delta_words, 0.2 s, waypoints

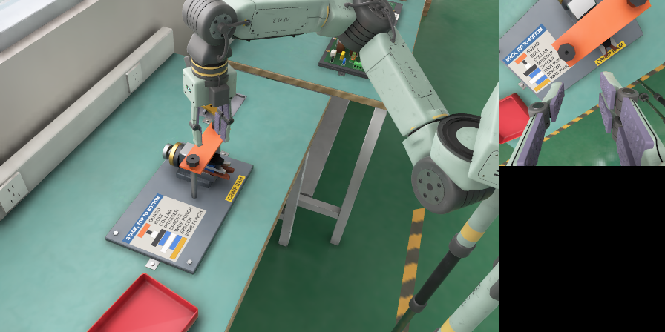R -43 577 658, 0 100 0, 86 0 51, 42. Base. Camera 806, 4 71 70, 100 -6 0

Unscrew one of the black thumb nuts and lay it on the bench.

R left 14 down 14 away 9 cw 29
